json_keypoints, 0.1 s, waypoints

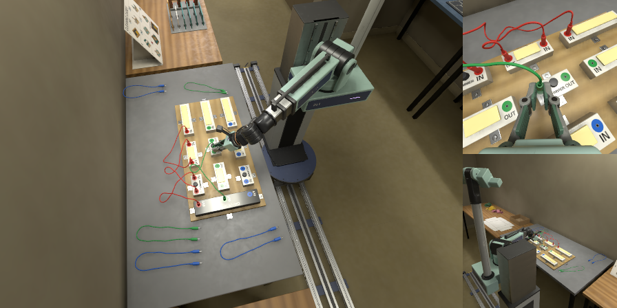R 232 -587 82, -30 -64 -70, -90 43 0, 12. Base. Camera 881 -663 1096, -50 12 -86, 22 98 0
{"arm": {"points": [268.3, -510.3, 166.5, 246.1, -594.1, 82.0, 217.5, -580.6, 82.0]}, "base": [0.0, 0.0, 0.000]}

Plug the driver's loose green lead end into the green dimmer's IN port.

{"arm": {"points": [268.8, -510.4, 158.2, 241.3, -591.7, 73.8, 223.2, -583.2, 73.8]}, "base": [-0.3, 0.0, 0.000]}
